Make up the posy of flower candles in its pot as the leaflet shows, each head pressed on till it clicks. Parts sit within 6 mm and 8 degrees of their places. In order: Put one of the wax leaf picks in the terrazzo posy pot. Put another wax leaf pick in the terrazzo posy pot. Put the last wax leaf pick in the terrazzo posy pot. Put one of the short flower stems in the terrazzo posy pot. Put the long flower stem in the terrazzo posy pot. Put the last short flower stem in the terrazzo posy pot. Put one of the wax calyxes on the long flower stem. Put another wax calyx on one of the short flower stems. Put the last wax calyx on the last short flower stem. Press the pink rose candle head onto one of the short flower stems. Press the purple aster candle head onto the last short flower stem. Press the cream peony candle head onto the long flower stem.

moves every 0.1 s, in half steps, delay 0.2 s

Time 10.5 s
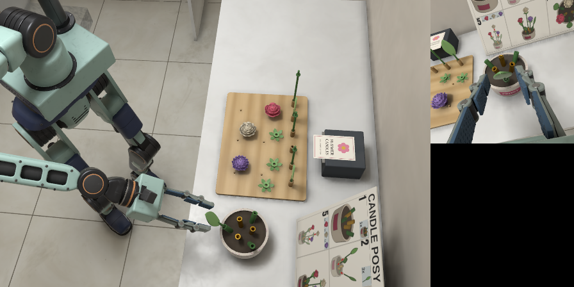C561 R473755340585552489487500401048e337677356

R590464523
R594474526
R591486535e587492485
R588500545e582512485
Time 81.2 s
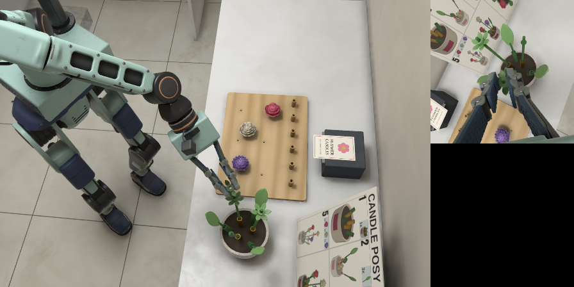C561 R488737349544577454415520451017e386631379

R484498470502510499500e490502495
R494500490e497500499
hold
hold
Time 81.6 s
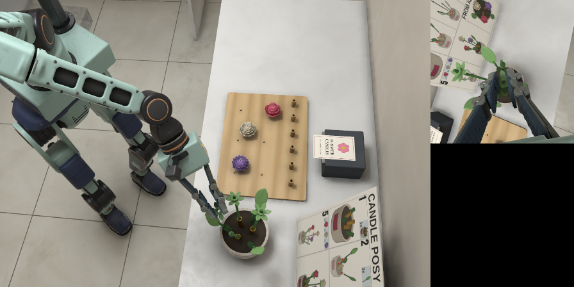C561 R482737337540578452410523462017e382632377

R508502486500498500500
R514506471
R519510460502498499500
R520510458
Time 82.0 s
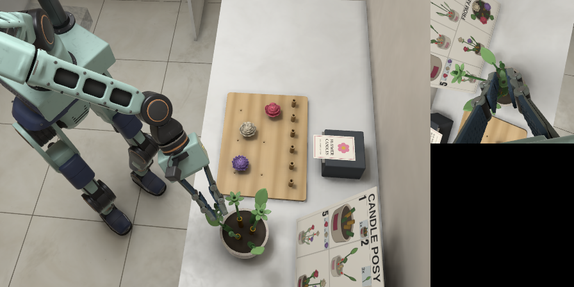C561 R483737336540578452410522462017e382632376

R519508460499496498500
R515508468
R510506481
R505508496
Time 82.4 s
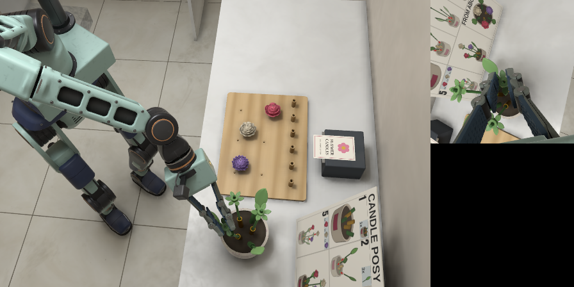C561 R487739327541579453411523461017e384637372

R503510503
R501512504
R501514504
R501518504
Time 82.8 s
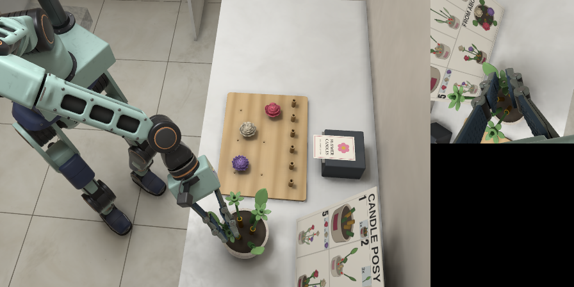C561 R488741325541578453411523460017e386640370

R504522505
R504522505
R503512503
R501504502
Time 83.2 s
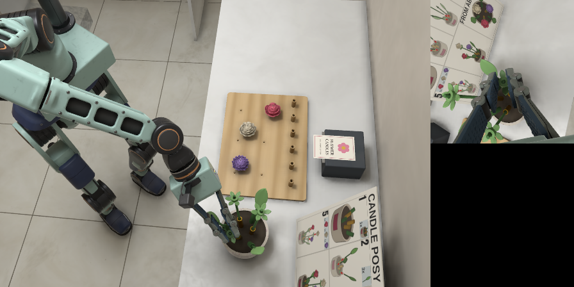C561 R489744326541578453411523460017e387641369

hold
hold
R500502500500500500517
hold
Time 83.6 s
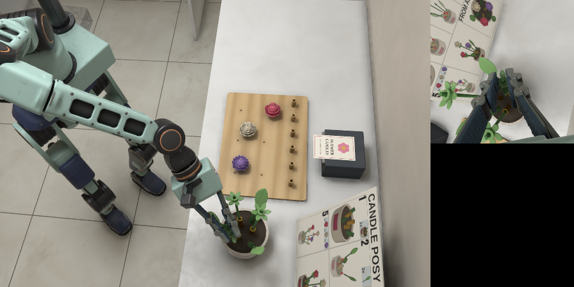C561 R489746326541578453411523460017e388642369

hold
hold
hold
hold
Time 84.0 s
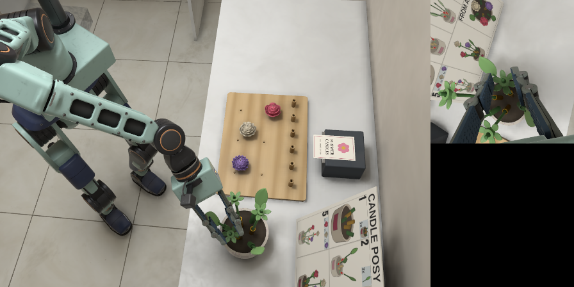C561 R489747326541578453411523460034e388642369

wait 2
R492486507500500500536
R484470519
R482458535500496500500e475464523
R485458549500492500500e474460527
R500476571496482501500e484468525
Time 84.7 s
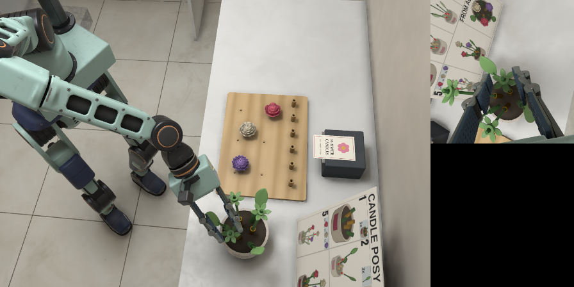C561 R488743328541578453411523460044e386639371

R519496592494472500500e498482518
R530510600493466498500e507494508
R534514603493464498500e511502500
R533516601493464498500e515510494
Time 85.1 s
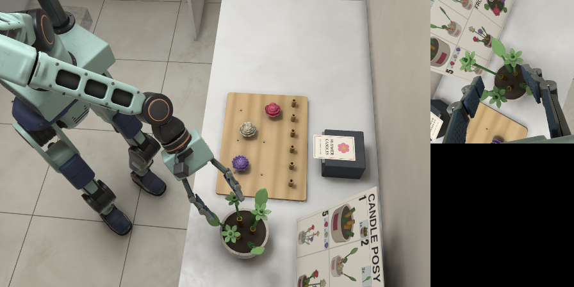C561 R487738343547577457417522448070e382633376

R533518601493464498500e518516491
R533522601491464499500e523522487
R532526599491464499500e528526485
R534528598494464500500e534532482
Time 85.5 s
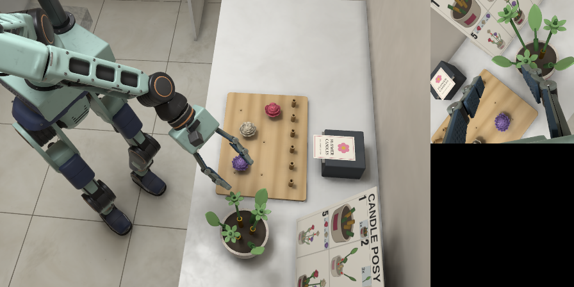C561 R494741365559573467435519427070e386634375

R534532598494464500500e538536483
R533538595493464498500e544542485
R531542595491464499500e549546487
R530544593493464498500e552548490
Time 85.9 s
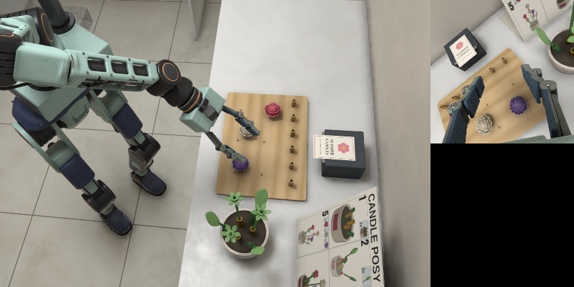C561 R502747387566572479456514411070e393641372

R532546593493464498500e554548494
R532548593493464498500
R531548591491464499500
R528548588491466499500
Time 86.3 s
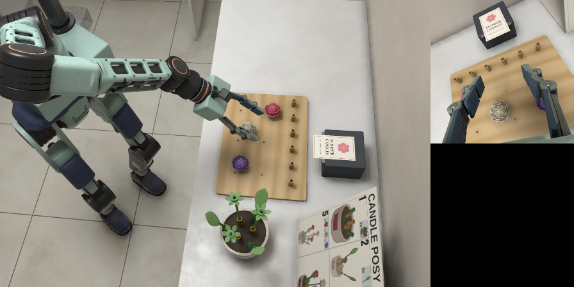C561 R508756407571570493482509402070e405651370

R526546584493468498500
R523540570496472500500
R519530555496478500500
R510516531497488499500
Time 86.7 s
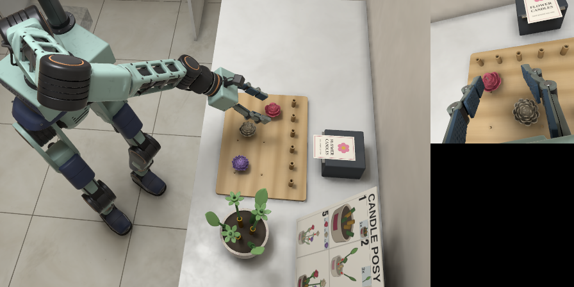C561 R514767427572569507508502400070e418661373

R502504510500496500500
hold
hold
R506514500
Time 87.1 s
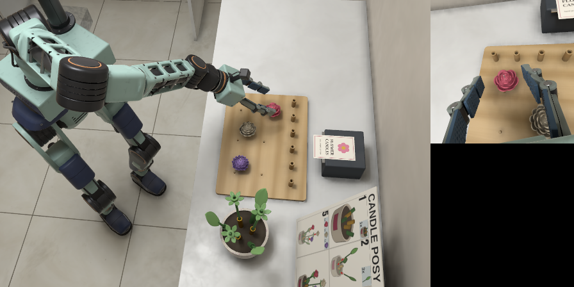C561 R517771434571570513518500402070e423665375

R511528500
R513536501
R514538503
R514536503
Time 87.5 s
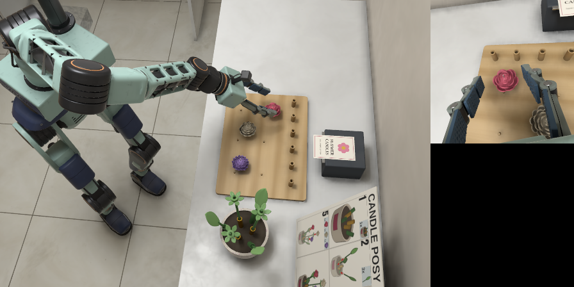C561 R518774434571570513518500402070e424668375

R511530502
R509524501
R507520502
hold
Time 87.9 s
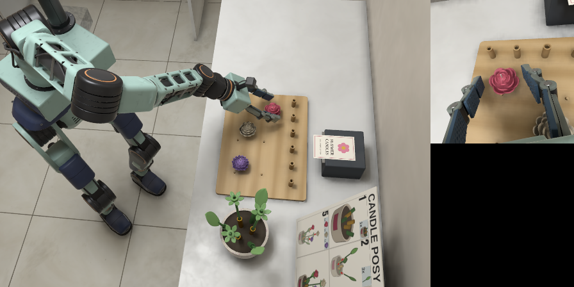C561 R521782435570570513518500402070e427676375

hold
hold
hold
R500500500500500500460
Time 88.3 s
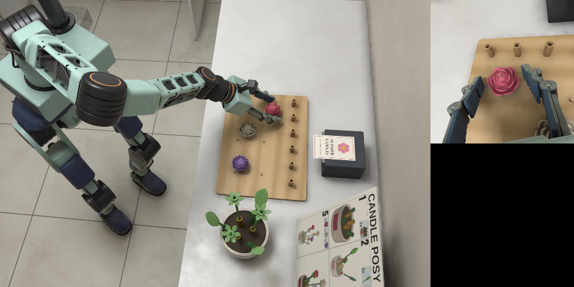C561 R522784435571570513518500402070e428678375

R500500500500500500460
R500500500500500500460
R500502500500500500460
R500502500500500500460
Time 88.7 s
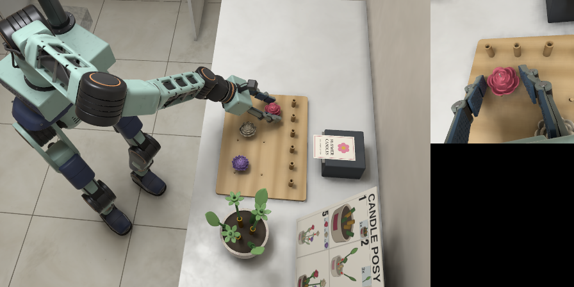C561 R522784435571570513518500402061e428678375

R500500500500500500490
R500498500500500500490
R500484500500500500490
R499464498500502500500
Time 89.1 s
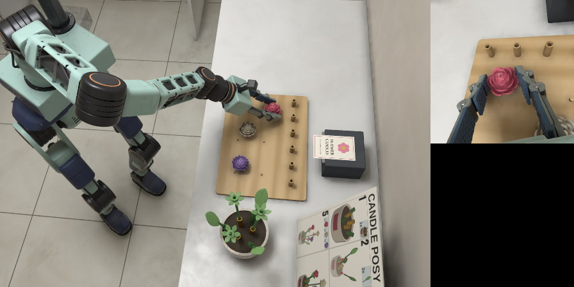C561 R522784435571570513518500402049e428678375

R493448488
R486440475497504499500
R473440453495508498500
R461446434494512496500
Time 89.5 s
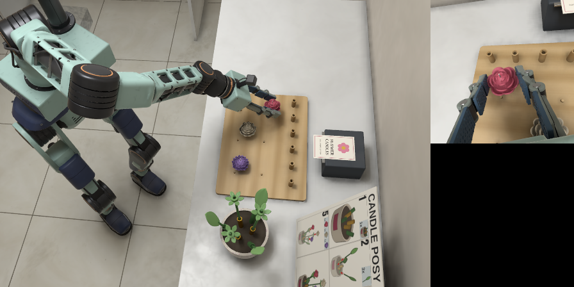C561 R521776433571569512517500401049e426672375

R455450423494514496500
R453452424494514496500
R453452424493514494500
R454452421493516494500
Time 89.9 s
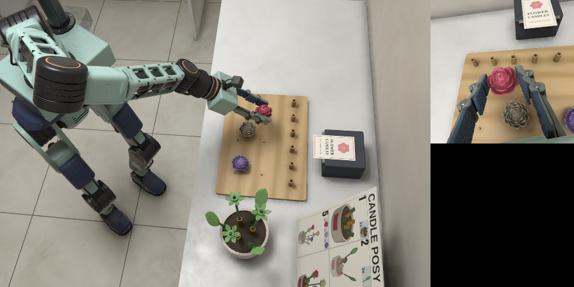C561 R513764419573568503508495400049e415660371

R453456419494516496500
R452460420494514496500
R451462418493514494500
R451466418493516494500
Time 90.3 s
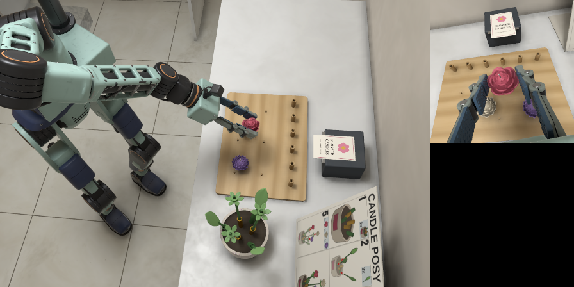C561 R502754402576565491497491400049e400651368

R451468418493516494500
R450472416492516495500
R449474415492516495500e438478505
R449476415494516496500
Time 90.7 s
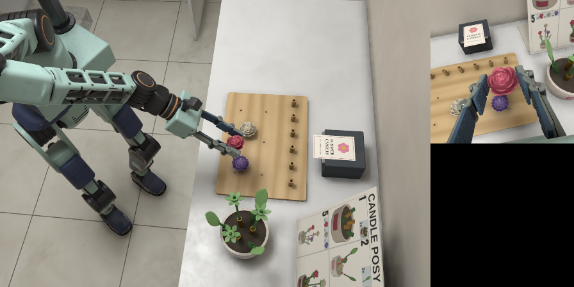C561 R493747386577561481486487402049e383644366

R449478419494516496500
R452480422493514494500
R459484434494512496500
R469488448495510498500
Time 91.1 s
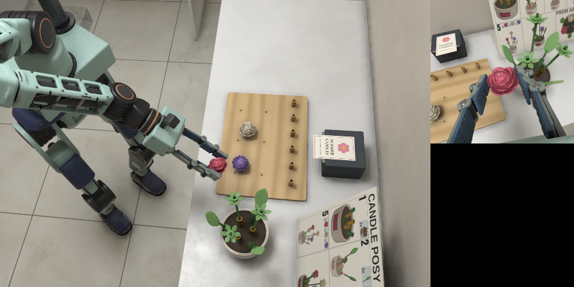C561 R481741366576557468473482405049e369640367

R483494472
R494498491
R500500500500502500500
hold
